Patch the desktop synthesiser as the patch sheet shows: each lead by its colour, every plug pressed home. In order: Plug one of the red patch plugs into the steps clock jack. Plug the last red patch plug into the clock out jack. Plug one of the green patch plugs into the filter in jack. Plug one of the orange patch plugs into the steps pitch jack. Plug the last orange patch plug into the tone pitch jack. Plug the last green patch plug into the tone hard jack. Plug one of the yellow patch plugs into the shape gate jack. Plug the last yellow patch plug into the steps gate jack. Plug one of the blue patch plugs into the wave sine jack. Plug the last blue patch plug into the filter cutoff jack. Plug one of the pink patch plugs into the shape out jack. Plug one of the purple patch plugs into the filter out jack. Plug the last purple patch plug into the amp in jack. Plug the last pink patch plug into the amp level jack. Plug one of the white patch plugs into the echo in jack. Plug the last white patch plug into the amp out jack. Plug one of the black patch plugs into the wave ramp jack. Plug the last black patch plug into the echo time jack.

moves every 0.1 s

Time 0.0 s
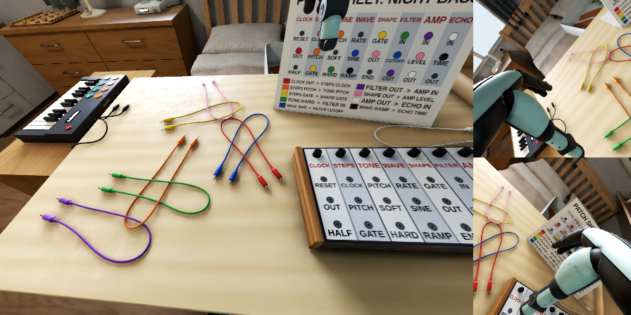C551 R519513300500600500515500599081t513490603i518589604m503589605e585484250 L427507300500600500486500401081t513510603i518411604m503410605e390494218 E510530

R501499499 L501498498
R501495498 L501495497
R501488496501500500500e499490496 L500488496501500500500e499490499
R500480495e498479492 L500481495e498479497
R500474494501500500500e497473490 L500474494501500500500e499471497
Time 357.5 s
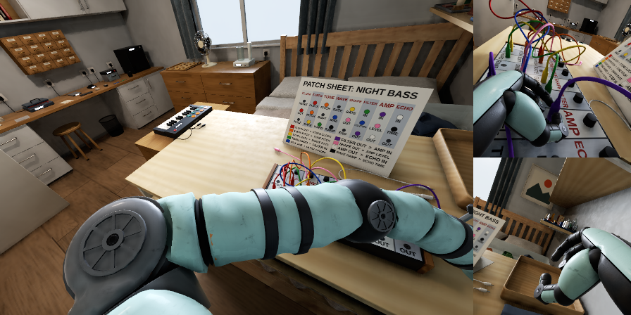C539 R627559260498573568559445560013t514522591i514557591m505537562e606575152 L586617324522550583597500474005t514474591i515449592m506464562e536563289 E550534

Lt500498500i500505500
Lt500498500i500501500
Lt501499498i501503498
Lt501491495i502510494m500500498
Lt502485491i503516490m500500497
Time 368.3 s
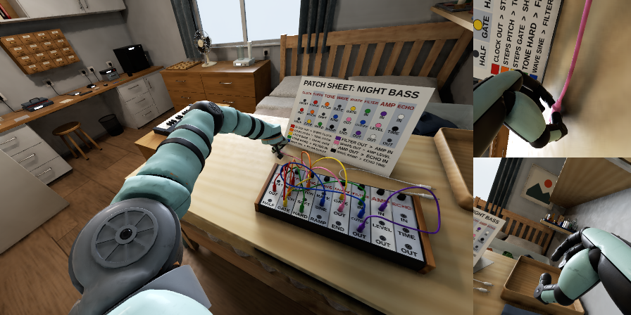C539 R628558260499573568559445560013t514522591i514557591m505537562e606574151 L528632413475591533420500440002t515473590i516453591m506463560e472549347 E550534

Lt502481489i503518487m500500497
hold
Lt502485492i503515491m500500497
Lt502489494i502511493
Lt501491496i501509495m500500497
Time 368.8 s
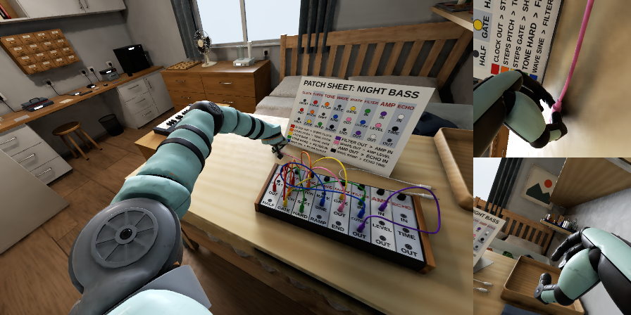C539 R628558260499573568559445560013t514522591i514557591m505537562e606574151 L528632413475591533420500440002t515472591i515453592m506463556e472549347 E550534

hold
Lm500500498
hold
L500494498t501491495m500499498
L501486497
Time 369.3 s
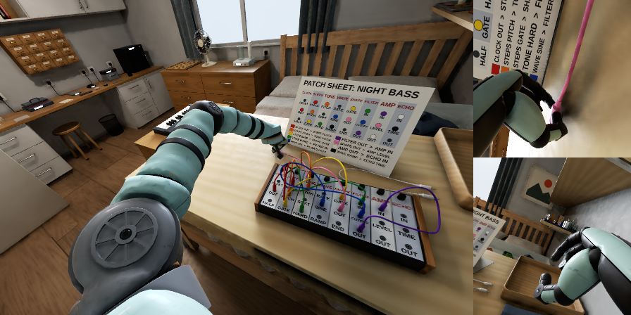C539 R628558260499573568559445560013t514522591i514557591m505537562e606574151 L528631413475591533420500440002t515473591i515453592m506463554e472549347 E550534

L503477496500498500500
L505468495500493500500
L508463493500488500500
L510462491500485500500t501489494i502511493
L513464488500483500500t502487494i503513492
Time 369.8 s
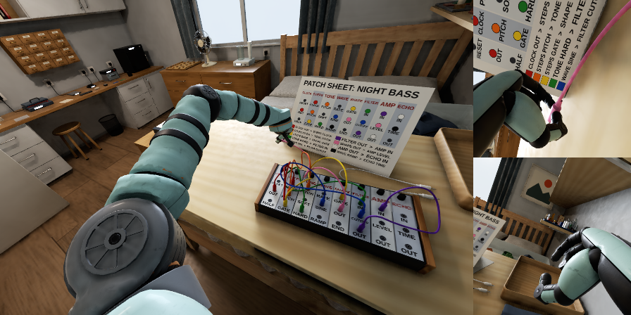C539 R628558260499573568559445560013t514522591i514557591m505537562e606574151 L532615410471591529431501427002t515472590i516453592m506462553e474538346 E550534

L516467485499481501500t502486492i503514490
L519471484499479499500t503484491i502516489
L522474482498478496500t503482490i504517488
L523476480497477493500t503482489i504517487
L523479479496476491500
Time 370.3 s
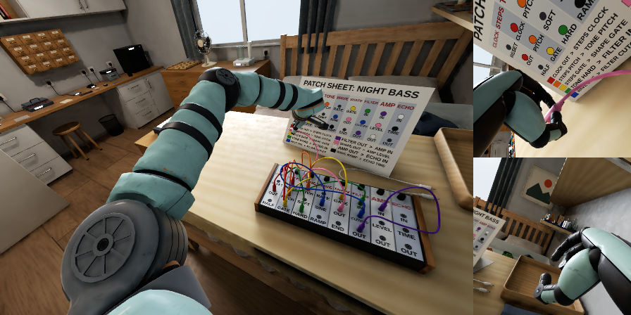C539 R627559260499573568559445560013t514522591i514557591m505537562e606574151 L543600401468594512465501406001t515472590i516454592m506462553e486531341 E550534

L524481478496476488500
L524483477498475486500
L523484476499475485500
L523485476500475484500
L523485475502474483500
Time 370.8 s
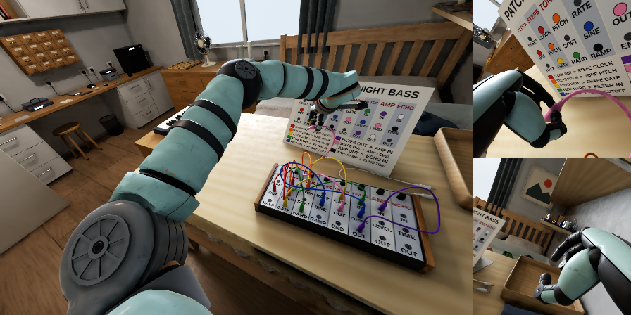C539 R627558260499573568559445560013t514522591i514557591m505537562e606574151 L558591388493600499513500401001t515471590i516454592m506462553e497528336 E550534

L522487474505474482500
L521488472507475482500
L521489471508475483500
L521489471509475483500
L522491470511476484500
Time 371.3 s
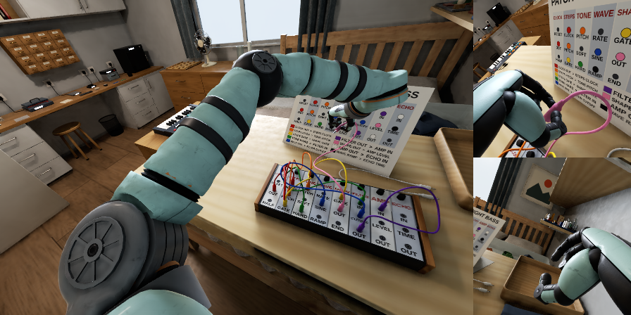C539 R627559260499573568559445560013t514522591i514557591m505537562e606574151 L572585373523596518559500419001t515471590i516454592m506462553e505525329 E550534

L522492468513477485500
L521493467514477486500
L519495467515478488500
L518496466516480490500
L516498464516482491500
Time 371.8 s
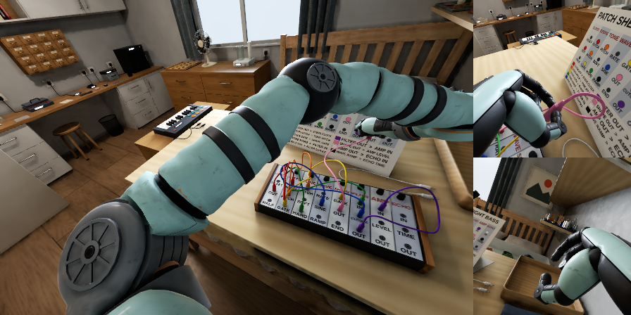C539 R627559260499573568559445560013t514522591i514557591m505537562e606574151 L585582357530578555588501452001t515471590i516454592m506462553e523528313 E550534

L512500463515484492500
L507502462515486493500
L502504461514489495500
L497506462513493496500
L493508464512497497500
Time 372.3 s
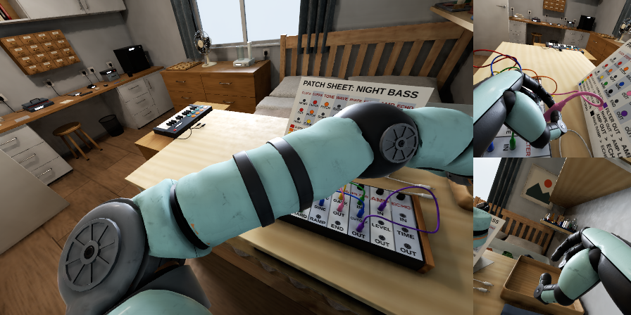C539 R627559260498573568559445560013t514522591i514557591m505537562e606574151 L589584336522556580596500474001t515471590i516454592m506462553e534536293 E550534

L489511465509500498500e504506489
L487514467505500498500e503508495
L487518470502500499500e503510494
L488522473e504514493
L489526479
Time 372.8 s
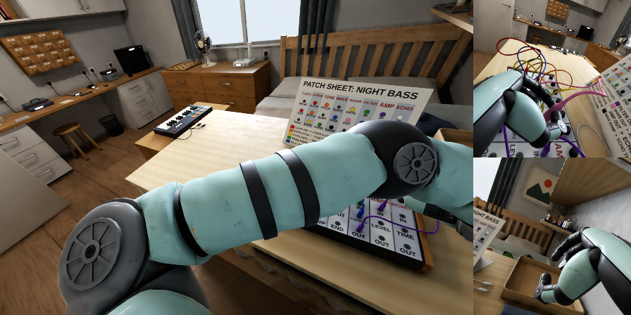C539 R627559260498573568559445560013t514522591i514557591m505537562e606575152 L585593318523547585596500473001t515471590i516454592m506462553e536539289 E550534

L490531487
L492532493e502529500
L493528497e501528501
L494521499e500521501
L496515499t502481489i504519487
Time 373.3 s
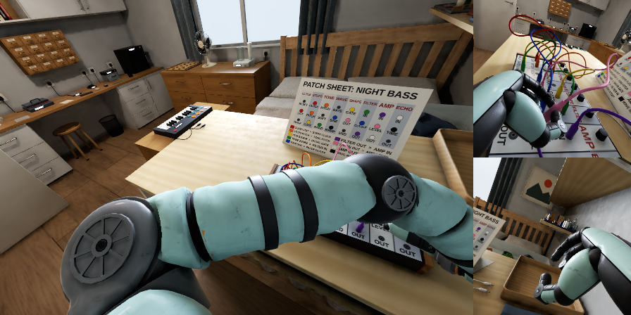C539 R628559260499573568559445560013t514522591i514557591m505537562e606575152 L581610314523547585596500474001t515471590i516454592m506462552e537552289 E550534

L497509499
hold
hold
Lt503480488i504520485
hold
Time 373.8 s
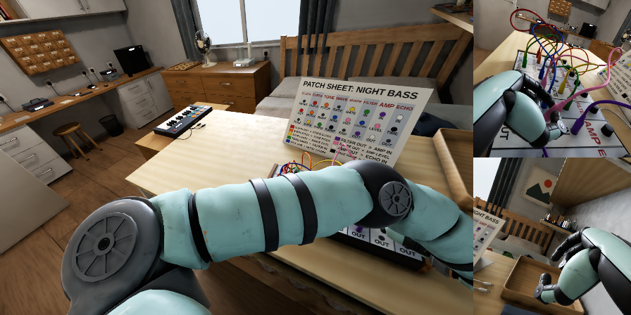C539 R627559260499573568559445560013t514522591i514557591m505537562e606575152 L581612314523547585596500474001t514471590i516454592m506462552e537554289 E550534

hold
L498499501
L498499502
hold
L498498501
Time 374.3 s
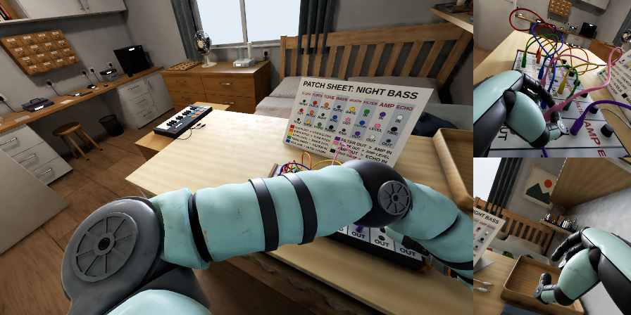C539 R627559260498573568559445560013t514522591i514557591m505537562e606575152 L581612314523547585596500474001t514471590i516454592m506462552e537554289 E550534

hold
L498498500
hold
L500500502502500499500
L501502503503500499500
L502503504503500499500
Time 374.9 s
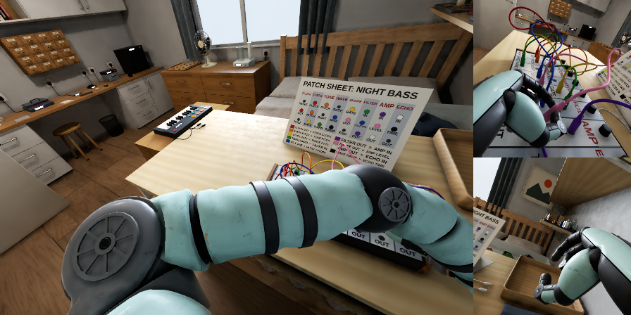C539 R627559260499573568559445560013t514522591i514557591m505537562e606575152 L581613315523545586597501474001t514471590i516454592m506462552e537555289 E550534

L502503505504500498500e499516497
L501503504
L500502502502500499500
hold
hold
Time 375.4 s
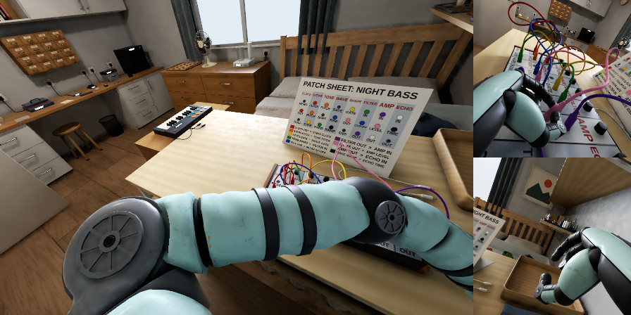C539 R628559260498573568559445560013t514522591i514557591m505537562e606575152 L583615317524541588597500474001t514471590i516454592m506462552e537560287 E550534

hold
L498499502
L498500503
L497501503
L497501502
L497501502
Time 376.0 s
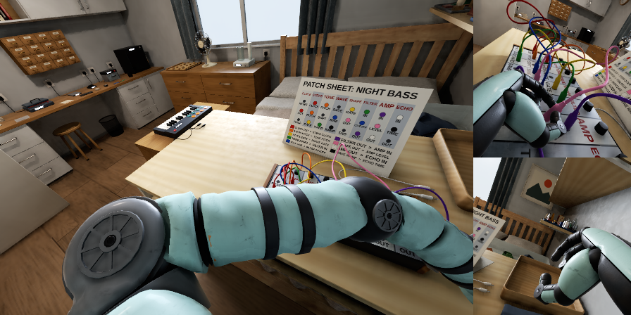C539 R628559260498573568559445560013t514522591i514557591m505537562e606575152 L582616318524541588597500474001t514471590i516454592m506462552e536561288 E550534

L497501501
hold
hold
L498500501
L498500500
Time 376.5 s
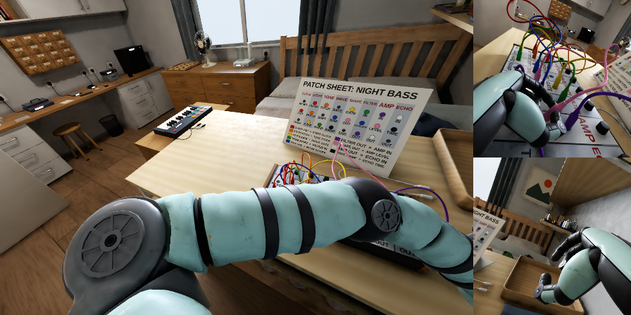C539 R628559260499573568559445560013t514522591i514557591m505537562e606575152 L582616318524541588597500474001t514471590i516454592m506462552e536561288 E550534

L498498498
L498497497
L497498496
L497498495
L497498495
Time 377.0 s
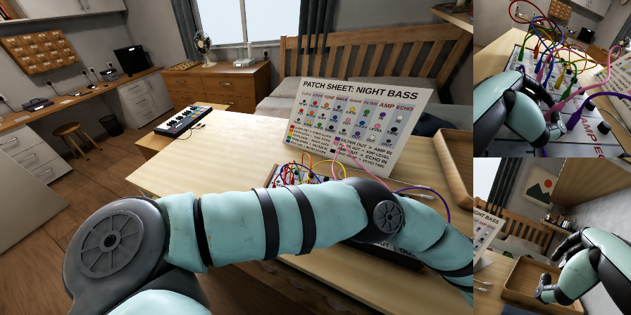C539 R628559260498573568559445560013t514522591i514557591m505537562e606575152 L582616316524540588597500474001t514471590i516454593m506462552e536561287 E550534

L496498495
L497499496
L498499497
hold
hold
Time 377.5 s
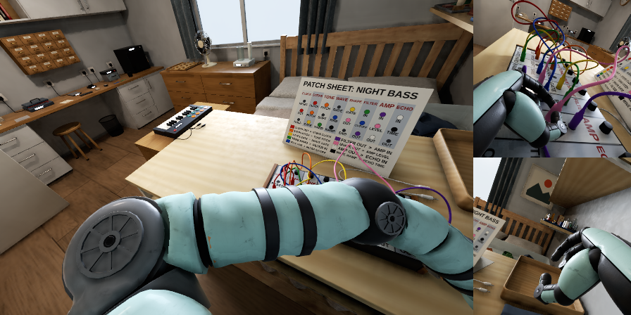C539 R628559260498573568559445560013t514522591i514557591m505537562e606575151 L582616315524540588597500474001t514472590i516454593m506462552e537560287 E550534

hold
hold
hold
hold
hold
hold
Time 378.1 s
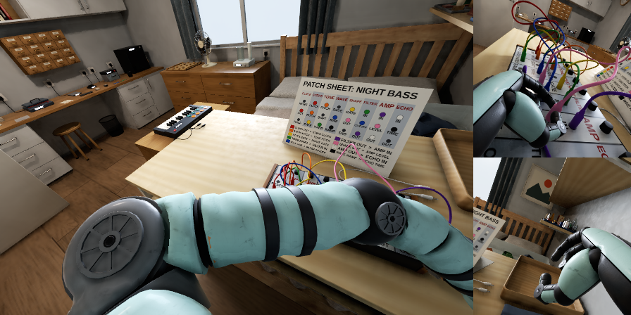C539 R628559260498573568559445560013t514522591i514557591m505537562e606575152 L582616315524540588597500474001t514471590i516454593m506462552e537560287 E550534

hold
L497499499
L497500498
L497501498
L497502499
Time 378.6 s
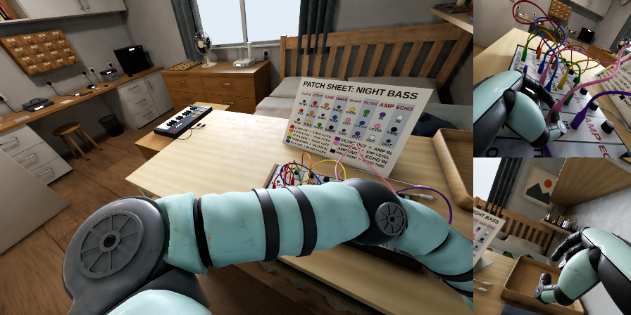C539 R628559260499573568559445560013t514522591i514557591m505537562e606575152 L581617315524540588597500474001t514471590i516454593m506462552e537560287 E550534

L498503499
L498503499
L498504499
L498505500
L498506500
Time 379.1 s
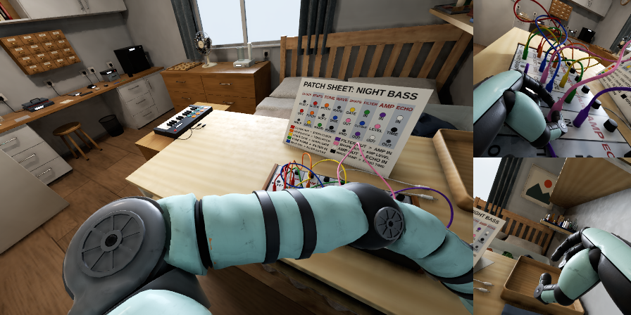C539 R628559260499573568559445560013t514522591i514557591m505537562e607575152 L581618315524540588597500474001t515472590i516454593m506462552e537562287 E550534

L499506500
L499506500
L499504500
L499503500
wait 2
L499501500
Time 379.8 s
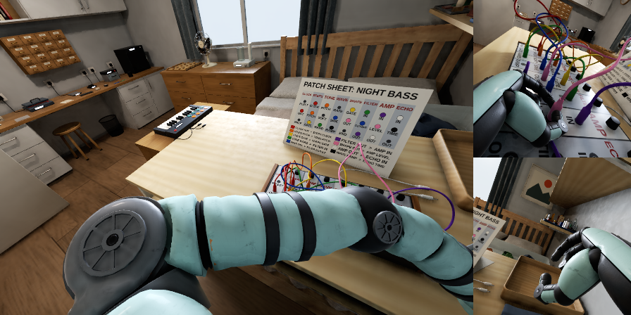C539 R628559261499573568559445560013t514522591i514557591m505537562e607575152 L582619315524540588597500474001t516471590i516454593m506462552e537564286 E550534

L499500500t501485492i503514489m500501502
L499497499t500496498i500501496m500502506
L498494498t499505500i499491498m500501506
L497489495t499507501i499490499m500501507
L496483492t500508501i499490500m499499507
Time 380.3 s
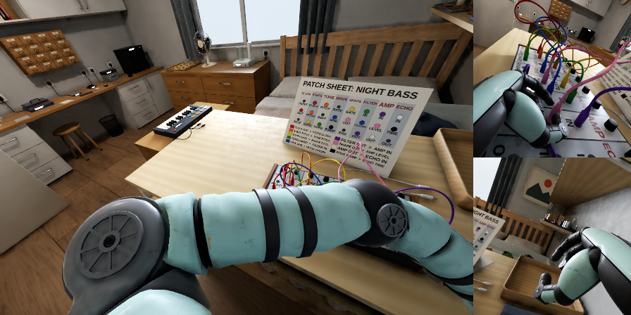C539 R628559260498573568559445560013t514522591i514557591m505537562e606575151 L581616313524541588597500474009t514476590i515445591m506464560e536560286 E550534

L495478491t500504500i499493500m499499506
L494473492500501500500t500501500m500499502
L491461495496504502500i500499500
L486449499492508503500i500501500m500500499e491437519
L477446508489511504500i500502500e482429525
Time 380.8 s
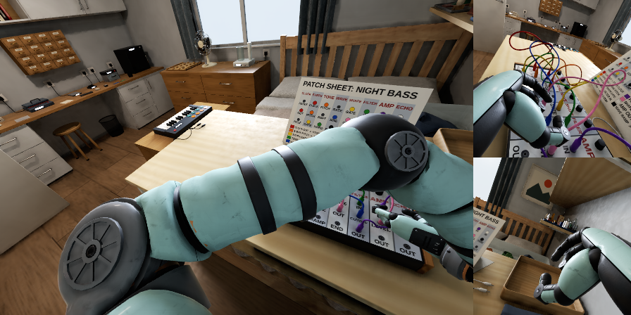C539 R627559260498573568559445560013t514522591i514557591m505537562e606574152 L576596310532548582593500464014t514478591i514441591m505463563e535538292 E550534

Re500501501 L469449518488512506500i500503500m500500499e469432534
L463454526487514507500
L460460532486515508500
L459467538485516511500
L458473542486518512500
